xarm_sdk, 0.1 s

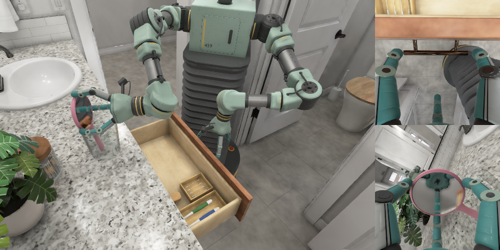R 675 -332 1085, 26 -96 -14, -4 13 -99, 109, tips 0 -63 148, 55 30 147, -54 29 147. L 423 68 788, 10 -10 -99, -26 -96 7, 142, tips 0 82 147, 71 -41 147, -71 -41 147. Camera 1124 70 1516, -73 -14 -67, -22 97 4
right.set_servo_cartesian([675.4, -332.5, 1084.7, -97.8, -0.4, -164.9])
right.set_gripper_position(651)
right.move_thumb(0.0, -63.1, 147.6)
right.move_index(55.0, 29.8, 146.7)
right.move_middle(-54.0, 29.4, 146.7)
left.set_servo_cartesian([423.0, 67.7, 788.3, 175.8, -7.0, -14.3])
left.set_gripper_position(850)
left.move_thumb(0.0, 82.0, 146.6)
left.move_index(71.1, -41.0, 146.5)
left.move_middle(-71.1, -41.0, 146.5)

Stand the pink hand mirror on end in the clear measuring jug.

right.set_servo_cartesian([676.2, -332.0, 1087.7, -97.7, -0.3, -164.8])
right.set_gripper_position(670)
right.move_thumb(0.0, -65.7, 147.5)
right.move_index(56.3, 30.1, 146.7)
right.move_middle(-55.5, 30.4, 146.7)
